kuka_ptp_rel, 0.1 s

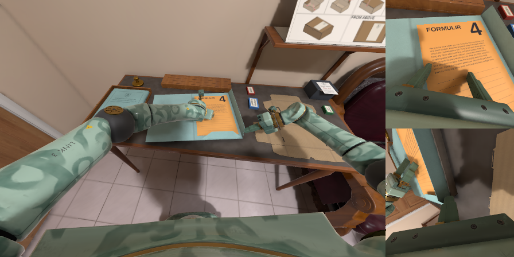R joints 42 53 -46 74 -91 78 -20, 501 -290 47, 11 73 -67, -6 -67 -74, 0. L joints 78 -6 -106 52 53 -44 -106, 634 -96 42, 61 -29 -74, -43 -90 0, 81. Torso joints 307. Base. Head -3 54. Camera 149 -4 573, 58 -3 -81, -5 -100 0

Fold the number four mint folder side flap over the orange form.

R: PTP_REL {A1 2.30, A2 -2.12, A3 -0.89, A4 -2.84, A5 -0.92, A6 0.92, A7 -0.35}
R: GRIP(0.2)
L: PTP_REL {A1 0.02, A2 0.03, A3 0.00, A4 0.11, A5 -0.06, A6 -0.07, A7 0.10}
L: GRIP(81.1)
